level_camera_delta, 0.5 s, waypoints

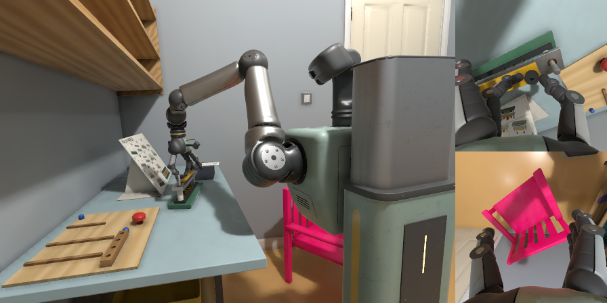R 627 204 1188, 0 100 0, -96 0 -27, 126, tips 0 -75 145, 23 74 147, 0 74 147, -23 74 147. L -196 218 888, 0 100 0, -54 0 -84, 26, tips 0 23 145, 23 -96 134, 0 -21 146, -23 -96 134. Base. Camera 338, -1 15 99, 100 6 0

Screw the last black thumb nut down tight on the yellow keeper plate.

R500500500500500500500 L500500500500508500479t500489497i500499499m500516495r500497497
